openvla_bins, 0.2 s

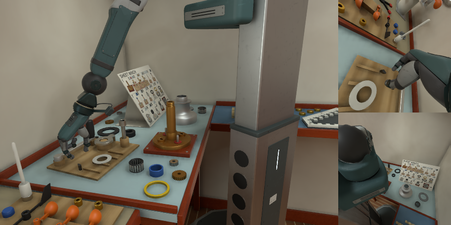R -302 132 757, 2 85 53, -72 38 -58, 21, tips 15 19 124, 16 68 125, 6 43 74. Base. Camera 408, -4 -95 -30

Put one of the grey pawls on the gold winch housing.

125 130 126 129 126 128 35 128 129 128 128 126 128 128 128 128 128 128 128
